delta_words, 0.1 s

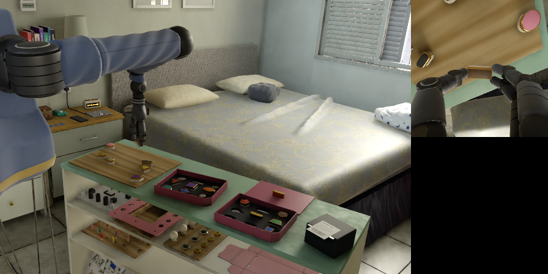R -289 718 1866, 0 100 0, -43 0 90, 49, tips 0 -36 176, 15 36 178, -15 35 178. Base. Camera 798, 2 35 94, 100 -5 0

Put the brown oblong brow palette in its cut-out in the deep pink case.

R right 38 up 10 near 38 ccw 5 close 15t500510497i500493498m500493499 B500500500
